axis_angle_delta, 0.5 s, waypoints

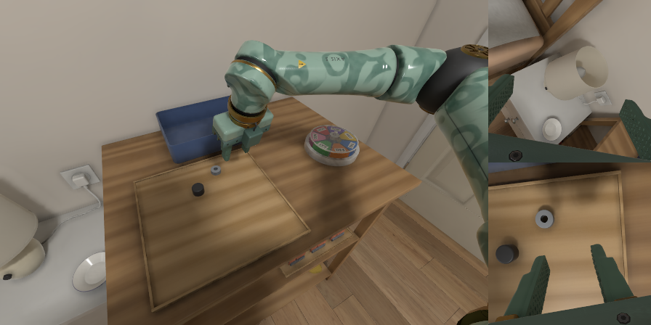R 564 -178 907, 32 4 -95, 14 -99 0, 44. L 400 459 1165, 70 29 -66, 65 -63 42, 110. Base. Head -25 43. Camera 214 -35 1222, 66 -31 -68, -42 -91 0

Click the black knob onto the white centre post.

right position: -0.1 10.0 -4.3; rotation: 0.06 -0.08 1.00 11.3
left position: 0.0 0.0 0.1; rotation: -0.19 -0.94 -0.28 0.1
base: 0.0 0.0 0.0
